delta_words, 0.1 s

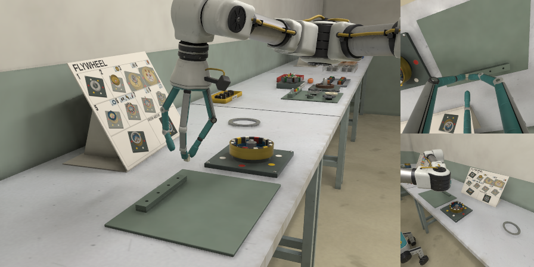R -32 272 849, -8 99 10, -94 -4 -35, 28, tips 0 -11 201, 9 5 200, -34 20 199. Base. Camera 356, 0 26 96, 100 0 0

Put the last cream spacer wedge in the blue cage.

R right 32 away 44 cw 4 tipright 1 close 1t500501500i499499499m500500500
